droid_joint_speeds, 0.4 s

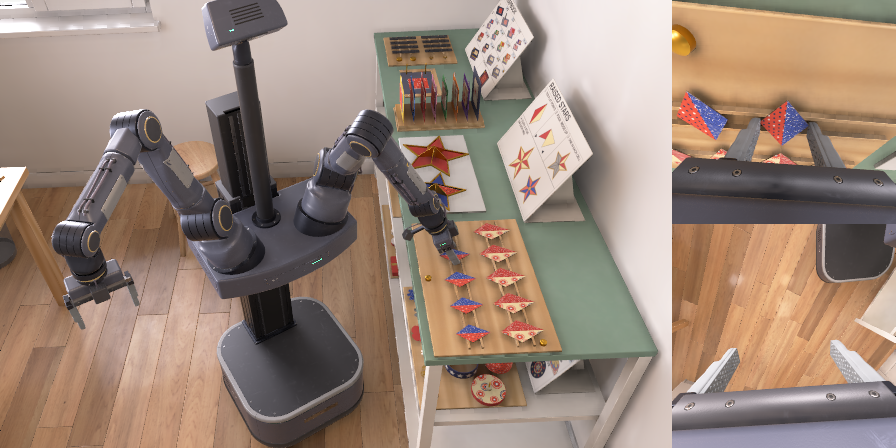R joints 41 -2 -1 86 -15 82 -42, 284 -516 292, 0 0 -100, 0 100 0, 110. L joints -28 46 -68 128 -69 -8 110, 363 418 28, 22 40 -89, -87 49 0, 56. Torso joints 536. Base. Camera 1306 -501 1355, -64 36 -68, 51 86 -3

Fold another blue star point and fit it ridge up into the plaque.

[0.00, 0.00, 0.00, 0.00, 0.00, 0.00, 0.00, 0.00, 0.00, 0.03, 0.00, 0.00, 0.02, -0.02, -0.01, 0.56, 0.000, 0.000, 0.000, 0.000]
